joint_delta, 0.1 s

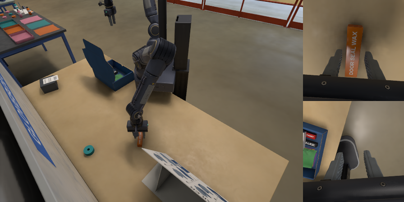R joints -12 15 -18 90 -16 75 8, 445 -305 1148, 0 0 -100, -17 -98 0, 38. L joints -47 -43 -128 110 -64 34 56, 30 565 833, 0 0 -100, 99 15 0, 42. Torso joints 587. Base. Camera -198 1098 1675, 18 -69 -70, -98 -19 -6

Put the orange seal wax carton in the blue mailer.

L500470503494453505530499 B500500500
